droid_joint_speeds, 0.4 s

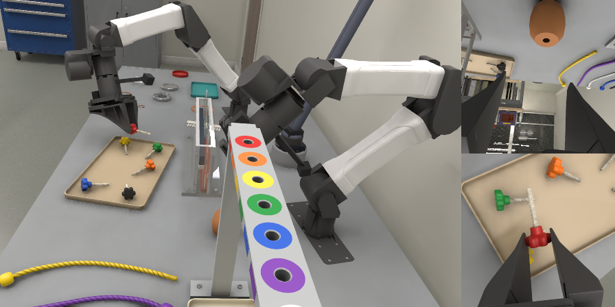R joints 17 44 61 76 64 51, 432 -73 76, -15 42 -90, 58 77 26, 29. L joints 7 -45 138 48 88 -8, 261 274 121, 62 -11 -77, 25 97 6, 75. Camera 471 832 510, -29 -83 -48, -96 28 11

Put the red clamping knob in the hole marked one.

[-0.31, -0.37, 0.66, -0.17, -0.55, -0.68, 0.68, 0.00, 0.00, 0.00, 0.00, 0.00, 0.00, 0.00]
